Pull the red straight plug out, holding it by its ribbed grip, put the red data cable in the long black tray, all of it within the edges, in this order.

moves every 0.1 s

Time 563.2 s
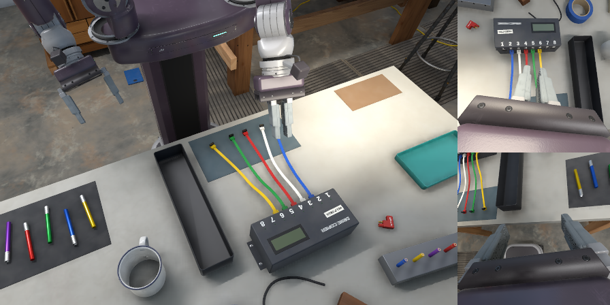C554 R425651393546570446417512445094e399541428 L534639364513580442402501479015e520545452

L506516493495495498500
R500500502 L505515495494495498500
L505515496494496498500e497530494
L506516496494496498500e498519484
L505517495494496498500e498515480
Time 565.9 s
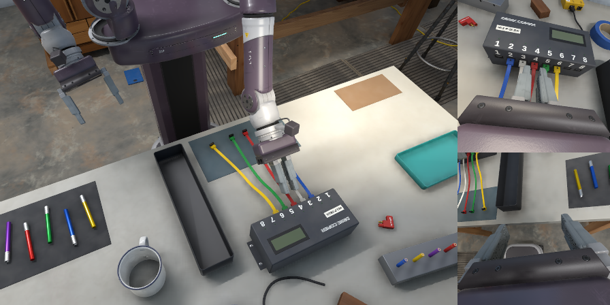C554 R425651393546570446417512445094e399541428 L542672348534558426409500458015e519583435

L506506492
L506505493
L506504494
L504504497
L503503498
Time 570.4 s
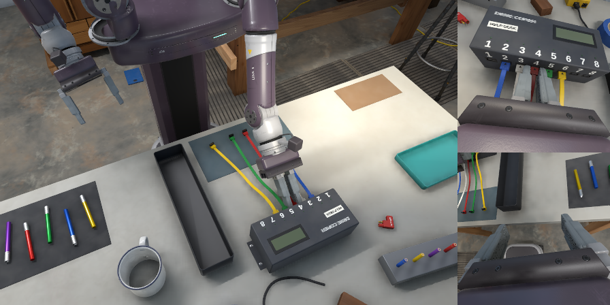C554 R426651392546570446417512445094e399541428 L544678343535558426409500458015e520589431

hold
hold
hold
L500500505
L499500508
L496498514
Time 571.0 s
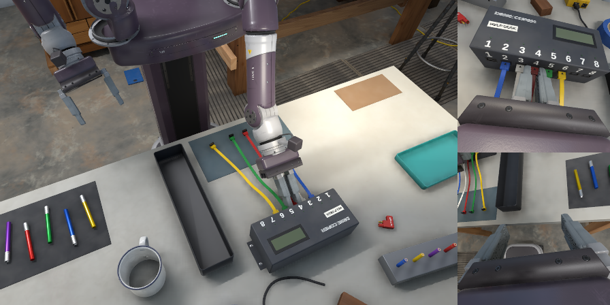C554 R426651392546570446417512445094e399541428 L544677344535557426409500458013e520589431

L493493521
L492480522
Re500503491 L494465517e494467503
L495455514
L496450514
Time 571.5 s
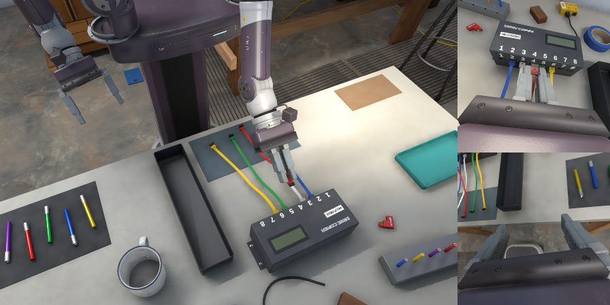C554 R426651392546570446417513445094e399541428 L540662353534558426409500458013e518574438

L494451518
L492451522
L490454526
L489457530
L488462532
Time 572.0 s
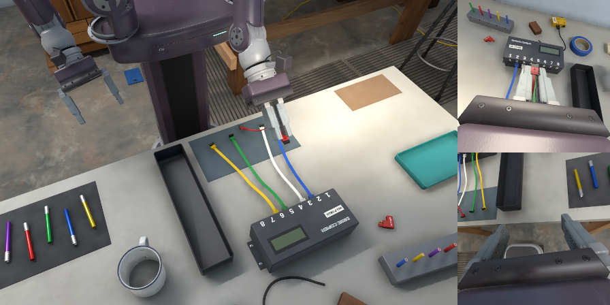C554 R425651393546570446417512445094e399541428 L534637365534557426409500458013e515553455

L487465533
L489472528
L492463513
L496471506
L499480501
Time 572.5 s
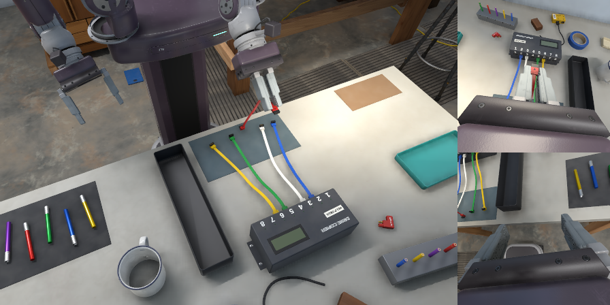C554 R425651392546570446417512445094e399541428 L529629377535560428409502458013e513539462

hold
hold
hold
hold
hold
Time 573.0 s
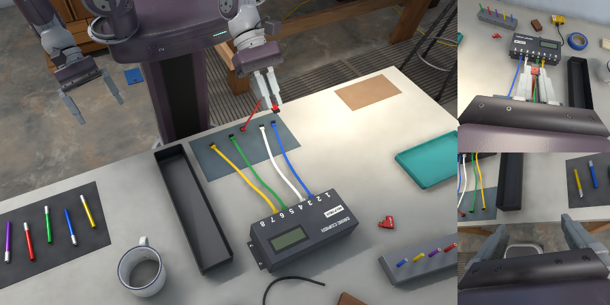C554 R425651393546570446417512445094e399541428 L529629377535559428409502458013e513539463

L501488499e498497493
L501486499
L501486499
L501484499
L501479499
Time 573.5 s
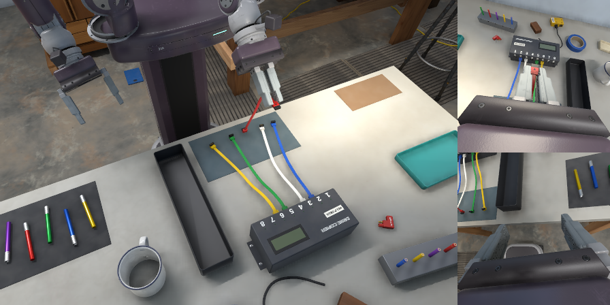C554 R425651392546570446417512445094e399541428 L529626377535559427409501458013e514537463

L501475500
L498470498
L495468495
L491468493
L487473493
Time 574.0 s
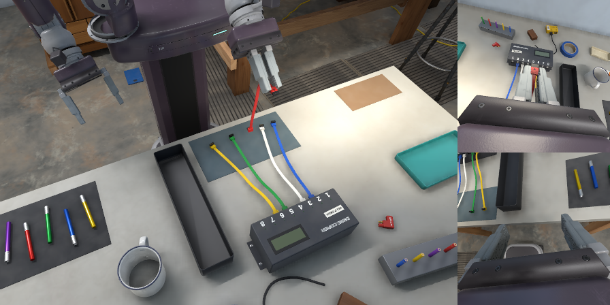C554 R425651392546570446417512445094e399541428 L526612374535557426409500458013e513530468

L482480491
L477487489
L471488486
L467491484
L462495481
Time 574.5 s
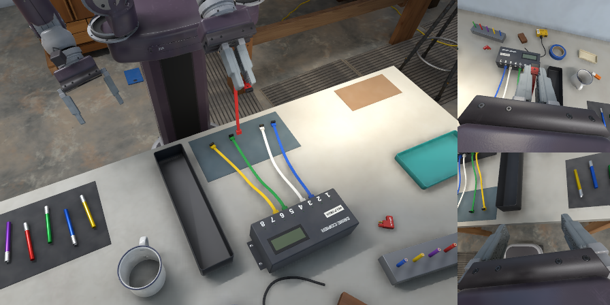C554 R425651392546570446417512445094e399541428 L511605366535558426410501457013e509527463

L459498479
L459504480
L462509481
L466514482
L470518484
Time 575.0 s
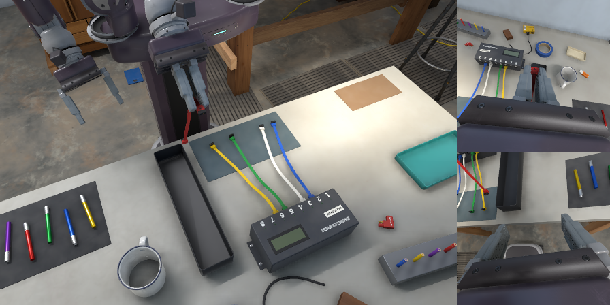C554 R425651392546570446417512445094e399541428 L490608354536558426410501457013e497532450

L477523486
L483526486
L490530485
L496534484500501501500
L503537483
